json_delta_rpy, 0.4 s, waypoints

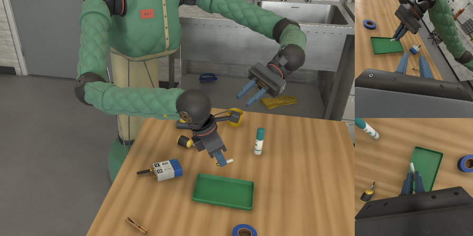R 1045 -242 102, 13 39 -91, 96 -27 2, 8. L 950 -95 214, 9 -90 -42, -92 -24 31, 28. Camera 1659 -738 747, -73 42 -54, 50 87 0

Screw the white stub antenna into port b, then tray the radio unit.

{"right": {"position": {"x": -47.7, "y": 29.8, "z": 50.4}, "rotation": {"roll": 10.9, "pitch": -9.0, "yaw": 13.7}, "grip": 0.00}, "left": {"position": {"x": 0.9, "y": -4.3, "z": -2.4}}}
